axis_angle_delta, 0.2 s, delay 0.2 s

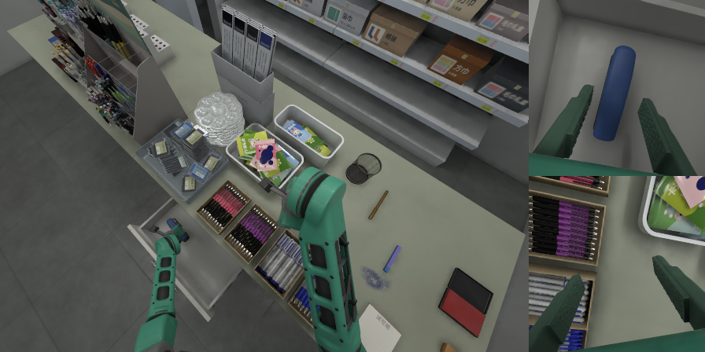R 384 -3 529, 11 15 -98, 99 2 11, 86. L 212 480 83, 23 44 -87, 89 -47 0, 56. Base. Camera 254 17 1063, 36 11 -93, 30 -95 0

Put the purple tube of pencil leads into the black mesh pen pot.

right position: -1.3 -8.4 -1.8; rotation: 0.17 -0.09 -0.98 27.4; gripper: 3.3
left position: -0.2 -0.5 9.7; rotation: 0.91 -0.34 -0.25 0.1
